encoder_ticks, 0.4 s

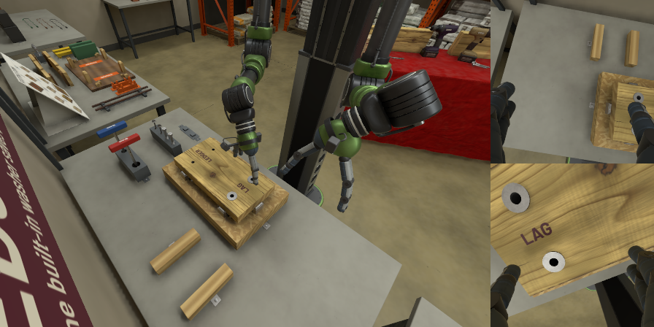R joints -33 6 90 25 -64 138, 460 75 959, 0 0 -100, -34 -94 0, 125, tips 0 -71 147, 12 72 147, -12 72 147. L joints 28 1 121 50 -107 79, 509 328 1132, 47 4 -88, 9 -100 0, 126, tips 0 75 145, 12 -73 147, -12 -74 147. Torso joints 812. Base. Camera 834 429 1525, -49 -47 -73, -71 71 2
1673,2116,3072,2336,1314,3618,125,0,-71,147,12,72,147,-12,72,147,2368,2065,3419,2619,832,2941,126,0,75,145,12,-73,147,-12,-74,147,812,0,0,2048

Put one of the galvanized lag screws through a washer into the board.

1686,2105,3087,2339,1308,3606,114,0,-63,145,12,62,146,-12,62,146,2368,2065,3420,2619,832,2941,126,0,75,145,12,-74,146,-12,-74,147,812,0,0,2048
